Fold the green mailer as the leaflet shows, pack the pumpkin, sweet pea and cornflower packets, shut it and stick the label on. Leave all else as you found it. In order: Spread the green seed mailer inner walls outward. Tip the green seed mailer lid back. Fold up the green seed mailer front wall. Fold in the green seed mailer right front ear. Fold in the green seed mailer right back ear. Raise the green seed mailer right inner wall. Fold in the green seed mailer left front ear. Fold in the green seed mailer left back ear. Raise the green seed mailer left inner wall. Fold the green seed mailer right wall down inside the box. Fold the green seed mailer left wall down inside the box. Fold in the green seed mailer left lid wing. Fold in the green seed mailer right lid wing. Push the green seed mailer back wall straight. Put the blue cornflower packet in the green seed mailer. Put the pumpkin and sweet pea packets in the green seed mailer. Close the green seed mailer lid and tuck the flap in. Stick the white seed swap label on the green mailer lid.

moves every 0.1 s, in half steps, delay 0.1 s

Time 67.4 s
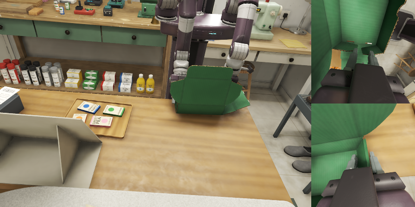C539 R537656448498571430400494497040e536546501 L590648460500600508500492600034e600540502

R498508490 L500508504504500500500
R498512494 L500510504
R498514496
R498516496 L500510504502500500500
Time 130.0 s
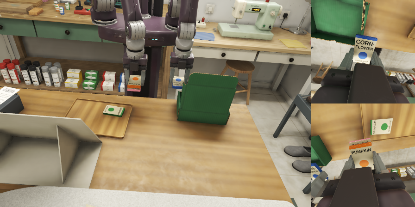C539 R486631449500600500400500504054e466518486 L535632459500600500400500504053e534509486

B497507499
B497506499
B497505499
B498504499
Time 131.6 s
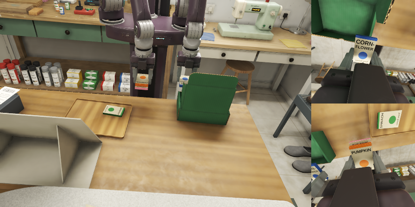C539 R494632453500600500400500505054e475518491 L543632463500600500400500505053e542509489

B495509498
B496509498
B496508498
B496508499
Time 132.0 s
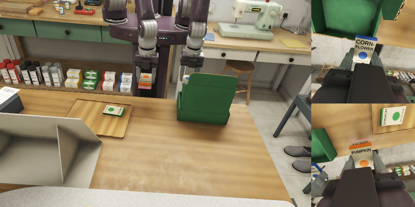C539 R497631455500600500400500506054e478518492 L547632464500600500400500506053e546509491

B497507499
B498505499
B498504499
B498503499
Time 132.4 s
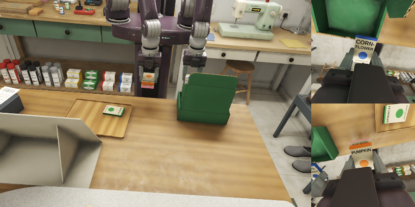C539 R500631456500600500400500506054e481518494 L550632465500600500400500506053e549509492

hold
B500501500
B500502500
B499503499
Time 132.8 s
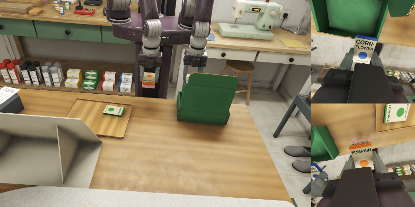C539 R500631456500600500400500506054e482518494 L550632465500600500400500506053e550509492

B498504499
B497506499
B496507499
B496508498
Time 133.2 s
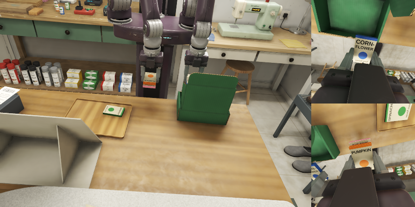C539 R502631457500600500400500507054e484518495 L552632466500600500400500506053e551509493

B496508498
B496509498
B496509498
B496509498
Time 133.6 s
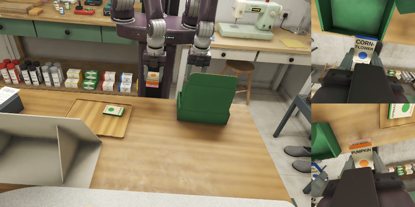C539 R505631459500600500400500507054e487518496 L555632467500600500400500507053e555509494

B496509498
B496509498
B496508498
B496507499
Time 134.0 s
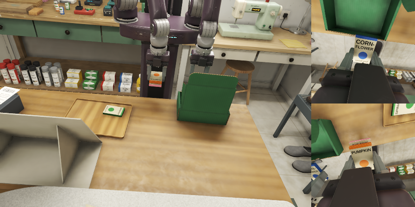C539 R509631460500600500400500508054e491518498 L558632468500600500400500508053e558509495

B497506499
B498504499
B499503499
hold
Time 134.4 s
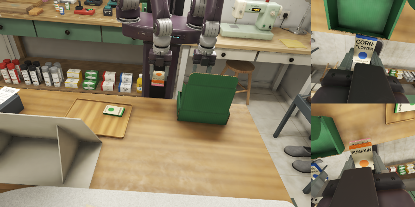C539 R511631461500600500400500508054e493518499 L561632469500600500400500508053e561509496

hold
B499502500
B497505499
B496507498
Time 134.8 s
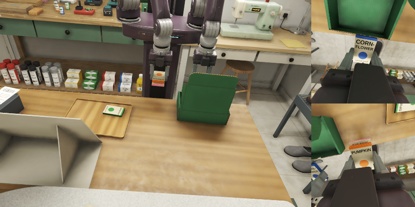C539 R511632461500600500400500508054e494518499 L561632469500600500400500508053e561509496

B496508498
B497508499
B497507499
B497506499
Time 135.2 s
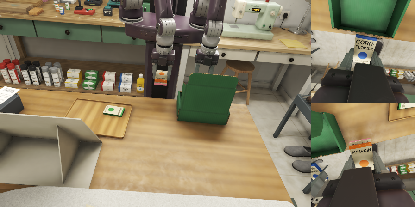C539 R515631463500600500400500509054e497518501 L564632471500600500400500509053e564509497

hold
hold
hold
hold
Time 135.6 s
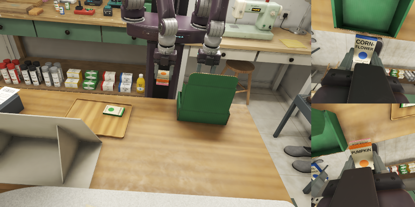C539 R516631464500600500400500509054e498518502 L566632471500600500400500509053e566509498

hold
hold
L497502488
L497506470
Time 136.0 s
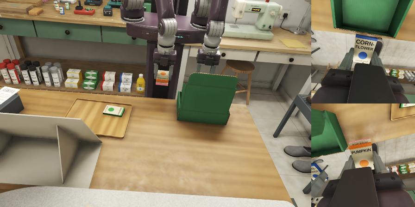C539 R516631463500600500400500509054e498518502 L566632471500600500400500509053e566509498

L494512448500498500500
L491518430
L490522418498498500500
L492524416498496500500
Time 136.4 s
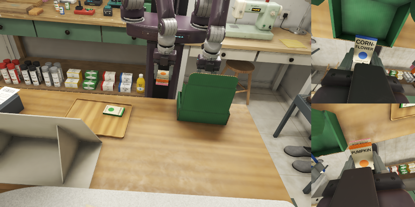C539 R516631463500600500400500509054e498518502 L565635460500600501400500508053e565515491

L493536428
L494552448
L497562468
L497566484
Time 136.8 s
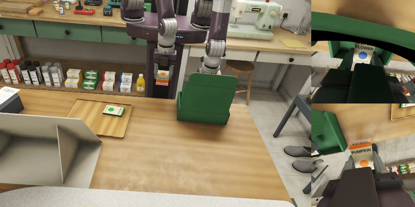C539 R516631463500600500400500509054e498518502 L563643445500600502400500506053e564526481

L500562494
L500554496
L500540498
L498526500
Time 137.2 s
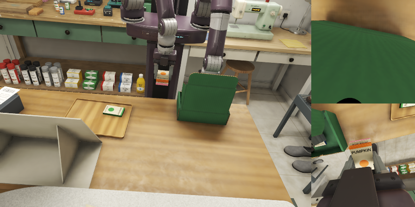C539 R516631463500600500400500509054e498518502 L563657442500600501400500506053e564538475

L498512504
L500502504498500500514
hold
hold
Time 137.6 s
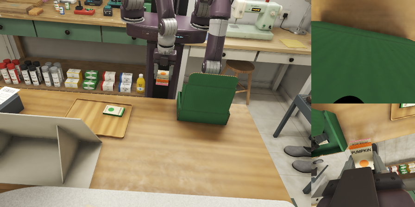C539 R516631463500600500400500509054e498518502 L563661442500600500400500506053e564541474

hold
L498494502
L498480502
L500460504
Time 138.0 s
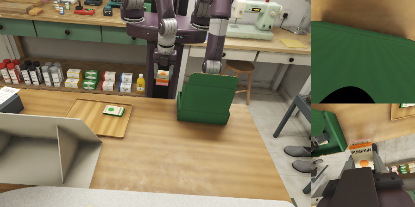C539 R516631463500600500400500509054e498518502 L563660442500600500400500506067e564541474

L502434510
R502498502 L507414516
R518498499 L530418533
R538500496 L554432550502500500494
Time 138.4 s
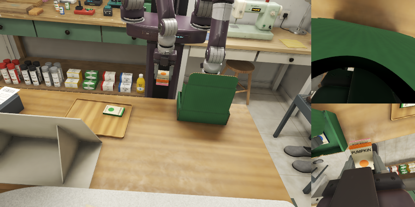C539 R516632463500600500400500509054e498518502 L565645444500600499400500506067e565530480

R566504493500498500500 L575448555502508500500
R588506488 L584458548502516500482
R601504485498498498500 L584466534502526500500
R605506485498496498500 L579472522502534498489
